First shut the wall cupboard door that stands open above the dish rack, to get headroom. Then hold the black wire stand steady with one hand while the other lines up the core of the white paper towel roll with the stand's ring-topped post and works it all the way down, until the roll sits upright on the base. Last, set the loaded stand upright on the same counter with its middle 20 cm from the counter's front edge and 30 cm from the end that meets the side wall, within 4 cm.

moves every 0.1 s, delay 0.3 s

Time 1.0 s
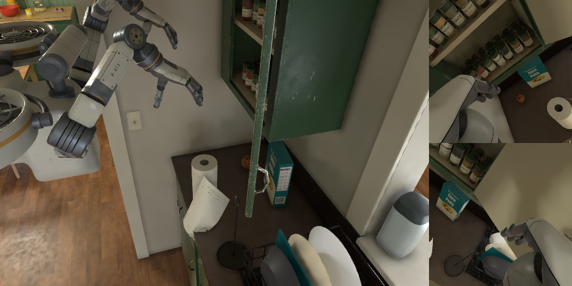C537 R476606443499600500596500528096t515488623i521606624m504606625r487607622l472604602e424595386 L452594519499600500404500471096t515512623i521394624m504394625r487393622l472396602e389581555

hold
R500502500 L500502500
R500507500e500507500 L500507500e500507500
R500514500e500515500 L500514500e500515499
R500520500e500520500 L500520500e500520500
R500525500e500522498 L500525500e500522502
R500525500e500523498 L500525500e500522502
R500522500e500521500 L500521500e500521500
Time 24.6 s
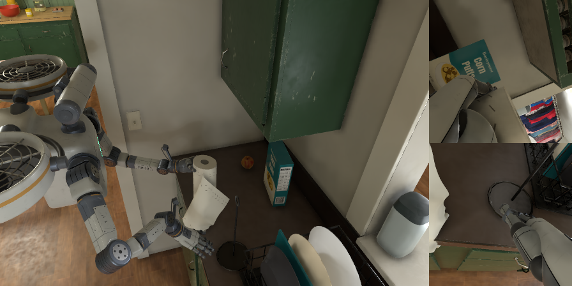C537 R473778443486597519598517486028t556604574i527641601m504653602r482645598l461620588e427703381 L491728511560468426422496438090t515507623i520399626m504405626r487404623l471395601e378735538

R487501499505515493500
R488501501506515494500 L500499500500500500500
R488501504506515494500
R490502509505515493500
R491504515505515493500
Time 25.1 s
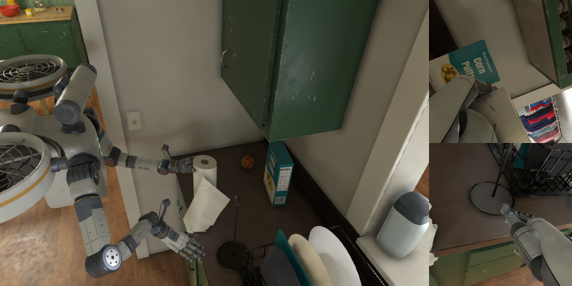C537 R466779443508595531590507458028t556604574i527641601m504653602r482645598l461620588e418707380 L491727511560468426421496438090t515507623i520399626m504405626r487404623l471395601e378735538

R492504517505515493500e490526520 L500500500
R492504517505515493500
R492504517505515493500
R491504518505515494500
R491504518505515494500
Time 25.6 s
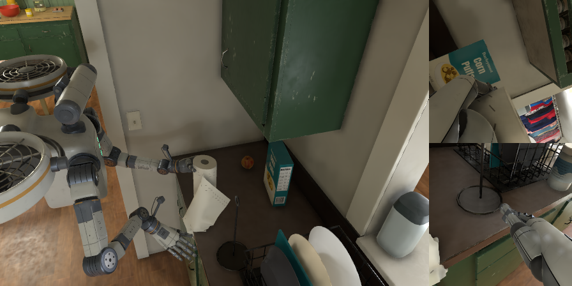C537 R463780450527590535577501437028t556604574i527641601m504653602r482645598l461620588e413717386 L491728511560468426421496438090t515507623i520399626m504405626r487404623l471395601e378735538

R492504517505515493500
R492504517505514493500
R493504516505513494500
R494503513504510495500
R496502509503507497500
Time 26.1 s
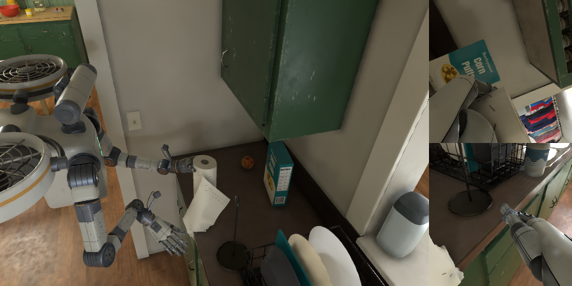C537 R459781460548582532557499418028t556604574i527641601m504653602r482645598l461620588e405730401 L491728511560468426421496438090t515507623i520399626m504405626r487404623l471395601e378735538

R497501504
R499501501500501500500
hold
Lt500479502i501509502m500514500
hold
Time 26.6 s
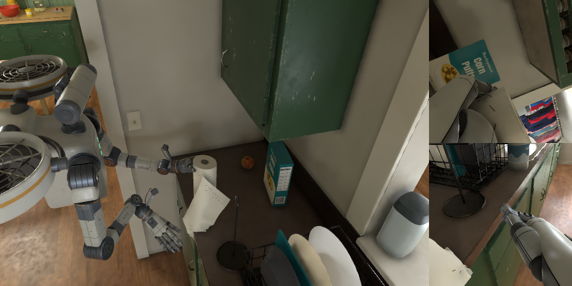C537 R457782465557577529545500411028t556604574i527641601m504653602r482645598l461620588e400735411 L491728511560468426421496438090t515507623i520399626m504405626r487404623l471395601e378735538

Rt510492505i499498502m500498502
Rt522469520i497487512m500490510r501494506l500502497
Rt515439538i496479517m500475518r503484514l503497503
Rt482416545i496471518m500462519r504473519l507493507
Rt445414532m500465513r504471517l510486512
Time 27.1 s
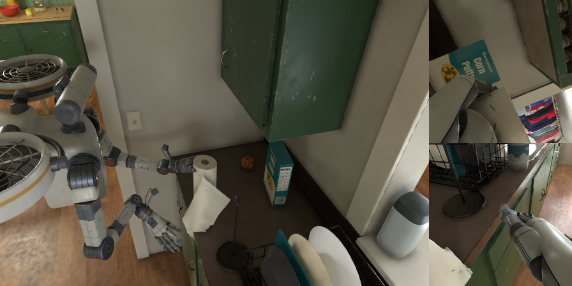C537 R457782465557577529545500411033t566595580i525636606m504650606r483644599l461620588e400735411 L491728511560468426421496438089t514507623i521401626m503404627r487403623l471395601e378735538

Rt445440513i498487506r502480510l507490508
Rt468469500m500491501r501488505l504493505
Rt488488497
Rt494496499
Rr500499500
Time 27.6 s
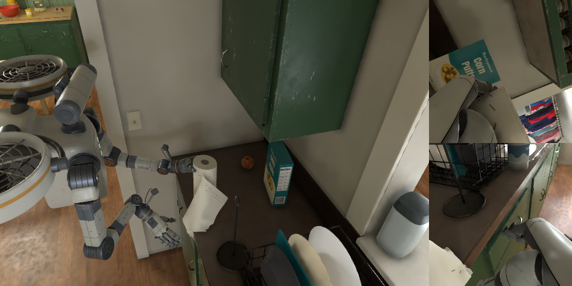C537 R457782465557577529545500411096t521492625i521607624m504607626r487609621l471605601e400735411 L491728511560468426421496438090t514507623i521401626m503404627r487403623l471395601e378735538

hold
R502499507500501500500t499500500e494503509
R504499517500502500500e491506522
R507499526500503500500e495507532
R510499532500503500500e503506538
